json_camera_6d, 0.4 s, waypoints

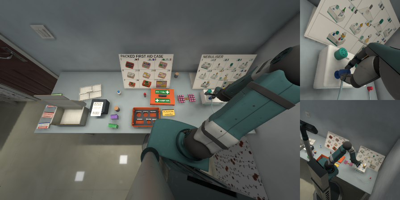R 495 -26 787, 11 46 88, 54 -77 34, 4, tips 17 34 124, 18 60 125, 7 45 63. Base. Camera 822, 0 -40 -92
{"arm": {"position": [0.495, -0.026, 0.787], "rotation": [-0.836, -0.435, 0.333, 0.537, -0.772, 0.339], "gripper": 0.004, "thumb": [0.017, 0.034, 0.124], "index": [0.018, 0.060, 0.125], "middle": [0.007, 0.045, 0.063]}, "base": [0.000, 0.000, 0.000]}

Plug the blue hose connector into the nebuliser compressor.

{"arm": {"position": [0.494, -0.024, 0.796], "rotation": [-0.841, -0.429, 0.330, 0.530, -0.776, 0.341], "gripper": 0.000, "thumb": [0.018, 0.050, 0.119], "index": [0.018, 0.043, 0.120], "middle": [0.007, 0.045, 0.062]}, "base": [0.000, 0.000, 0.000]}
